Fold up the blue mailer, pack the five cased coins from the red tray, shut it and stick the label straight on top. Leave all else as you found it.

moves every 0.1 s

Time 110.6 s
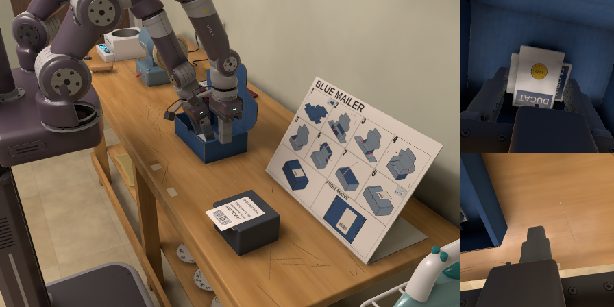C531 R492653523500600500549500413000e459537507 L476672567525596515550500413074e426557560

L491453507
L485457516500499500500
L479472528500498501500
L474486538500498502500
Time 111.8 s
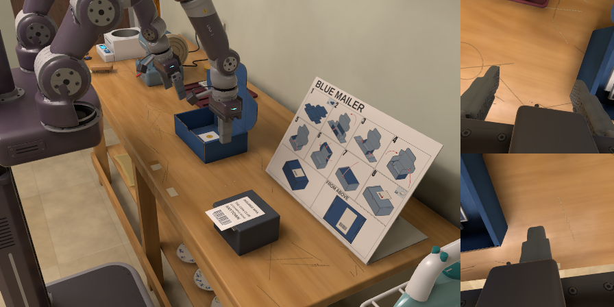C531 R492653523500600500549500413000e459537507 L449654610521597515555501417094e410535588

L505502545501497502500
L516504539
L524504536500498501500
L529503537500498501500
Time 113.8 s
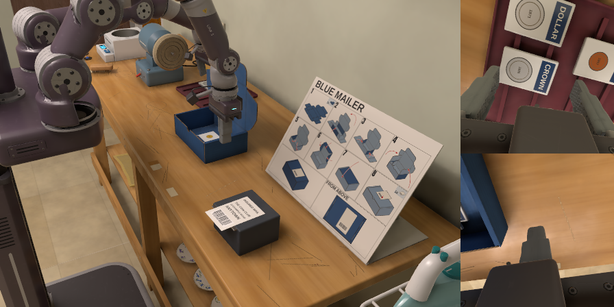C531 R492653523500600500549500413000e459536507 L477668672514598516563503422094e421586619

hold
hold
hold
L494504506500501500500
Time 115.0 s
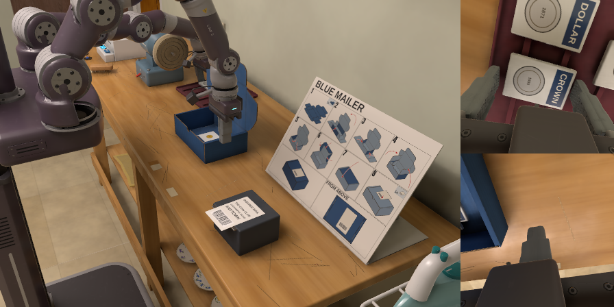C531 R492653523500600500549500413000e459536507 L474676675514598515562503421094e418601620

L498498499501500500481
hold
L499499498
L499499498
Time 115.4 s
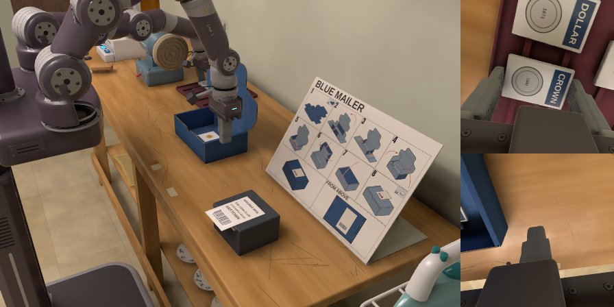C531 R492653523500600500549500413000e459536507 L474676676514598516562504421083e418600620

hold
hold
L504482487
L508466473
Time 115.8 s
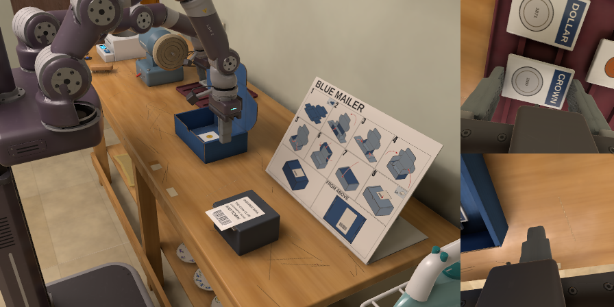C531 R492653524500600500549500413000e459537507 L476672673515597517562504421083e420594620

L508463459
L504472451
L492480450499501500500
L479485452
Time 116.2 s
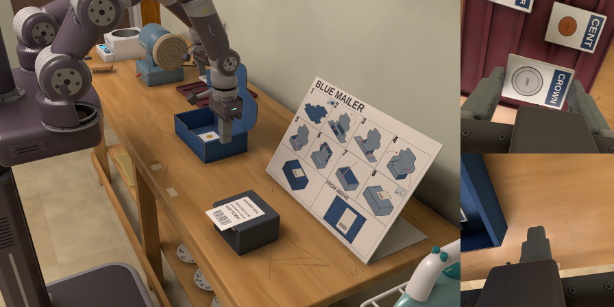C531 R492653523500600500549500413000e459536507 L477662656515597517561504421083e423565611

L470488456498502501500
L464490458
L462492459499501501500
L463492459499501501500
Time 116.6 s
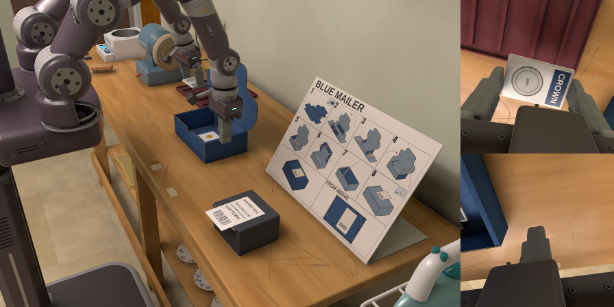C531 R492653523500600500549500413000e459537507 L461657636516597516560503420083e418547604

L463492459499501501500
L464492458499501501500
L471492456499502501500
L481494452
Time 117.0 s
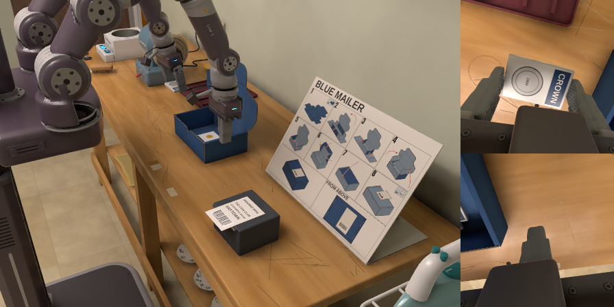C531 R492653523500600500549500413000e459537507 L448653618516597515558503418083e413535595

L499497451500501501500
L515499450500501501500
L525501451
L528501452499502500500
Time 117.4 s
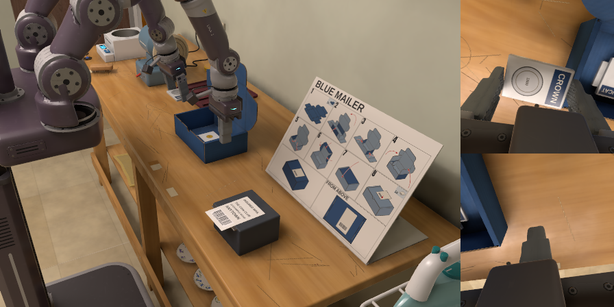C531 R492653523500600500549500413000e459537507 L455653597515598516557504418083e415534581

L530501453
L530500453
L528500453499500500490
L529502454
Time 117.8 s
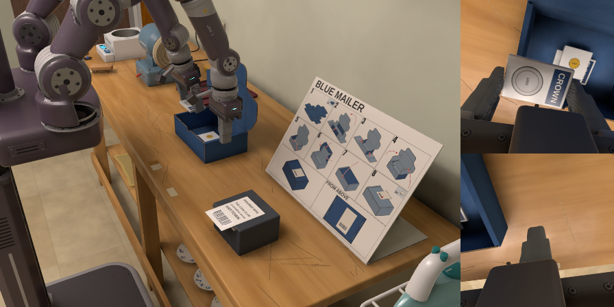C531 R492653523500600500549500413000e459537507 L467653578515598515556504417083e420537568

L528513460
L525525467
L518538482
L510546494
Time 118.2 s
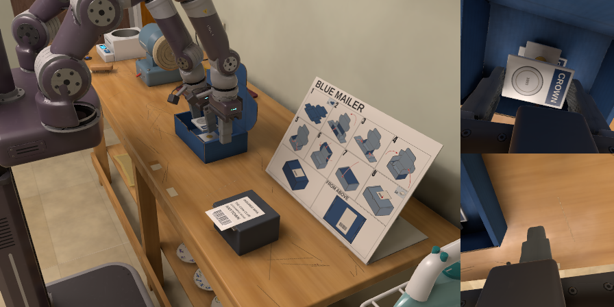C531 R492653523500600500549500413000e459537507 L476666566514598515556504417083e429549560

L504537500
L501521501
L499509501
hold
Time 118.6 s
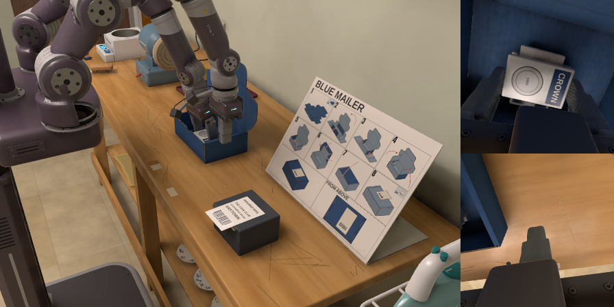C531 R492653523500600500549500413000e459537507 L477674567515598515556504417083e433558560

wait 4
L499499501
hold
hold
hold
L499500500
L499501500500500500514
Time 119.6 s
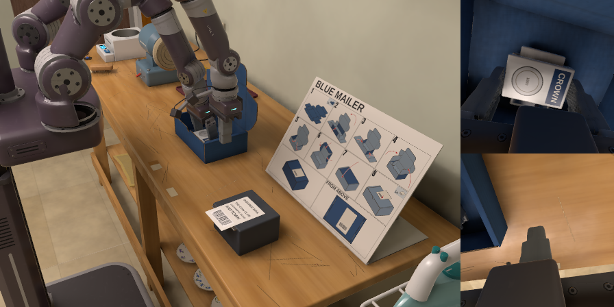C531 R492653523500600500549500413000e459537507 L477674567515598515556504417083e433558560

hold
hold
hold
L499495500
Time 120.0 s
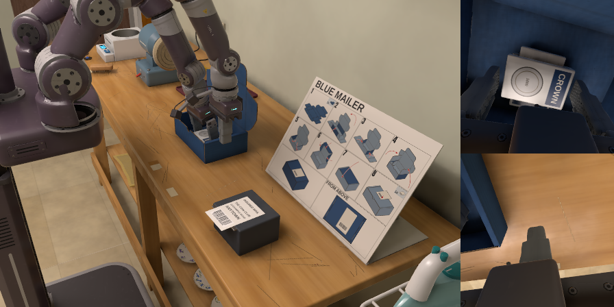C531 R492653523500600500549500413000e459537507 L477675567515598515556504417094e433558560

L497477500
L495458502
L488452511500500499500
L481459523501500499500
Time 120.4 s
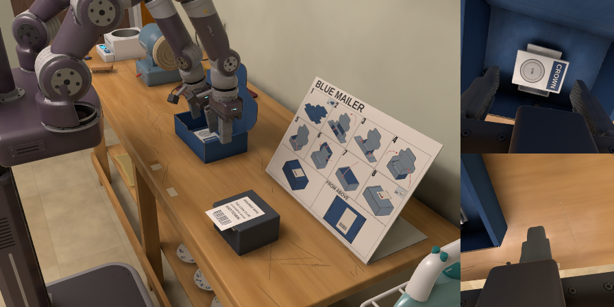C531 R492653523500600500549500413000e459537507 L475661568516598515556503417094e427546562

L474475535501500498500
L470489542501500498500
L468497546502499498500
L468499546502499498500
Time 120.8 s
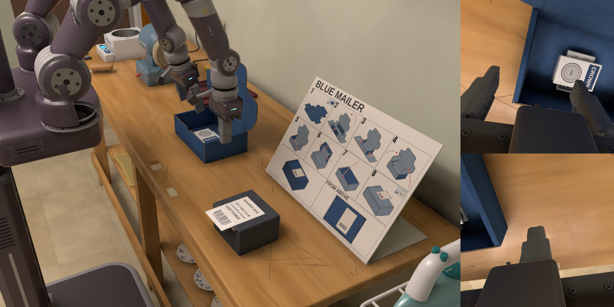C531 R492653523500600500549500413000e459537507 L464654585520597516556502417094e418537571

L468499545502499498500
L468499545502500498500
L470500547502500497500
L476501548502499497500
